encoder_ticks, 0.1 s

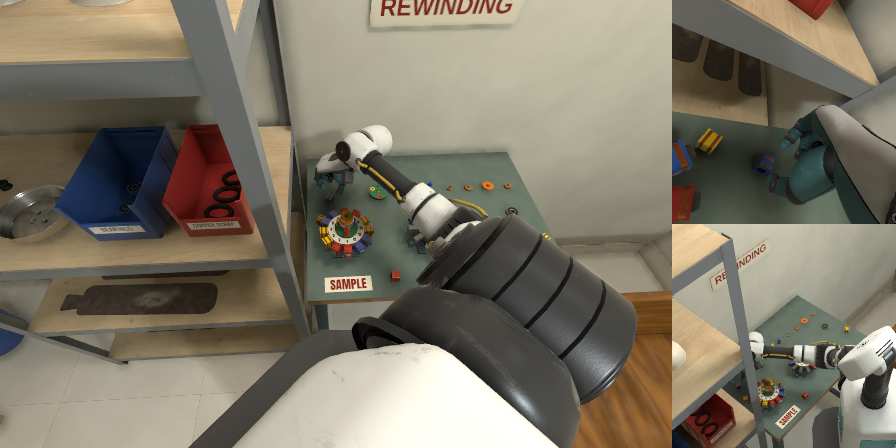R joints 8 41 82 57 -59 -30, 467 -456 859, 0 0 -100, 94 35 0, 20, tips 15 22 124, 15 71 126, 6 44 75, -10 40 66, -21 39 60. Torso joints 436. Base. Head -45 55. Camera 43 -56 1528, 40 -40 -82, -71 -71 0
2145,2509,2984,2698,1374,1708,20,15,22,124,15,71,126,6,44,75,-10,40,66,-21,39,60,436,0,0,2048,1537,2677

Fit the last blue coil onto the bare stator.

2158,2502,2968,2706,1363,1680,20,15,22,124,15,72,125,6,44,75,-10,40,66,-21,39,60,436,0,0,2048,1537,2677
